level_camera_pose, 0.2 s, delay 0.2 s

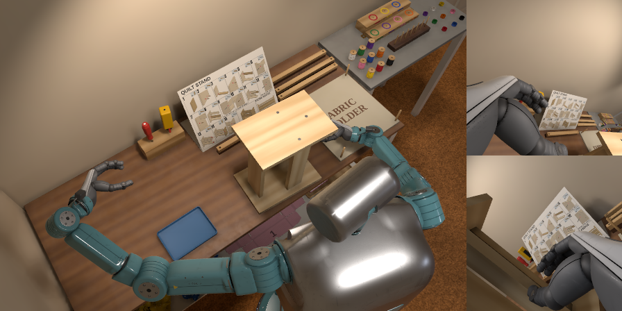R 304 1393 909, -86 -6 -51, -51 0 86, 26, tips 16 26 123, 21 64 124, 4 70 124. L -339 1077 578, 85 30 43, 49 -21 -84, 64, tips 15 -7 124, 21 -86 125, 4 -86 125. Base. Camera 2397, -2 86 51, 100 2 0
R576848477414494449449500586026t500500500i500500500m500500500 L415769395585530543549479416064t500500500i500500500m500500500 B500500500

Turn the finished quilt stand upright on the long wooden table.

R568848473414495449449500586042t499492501i501511502m500506501 Li500499500
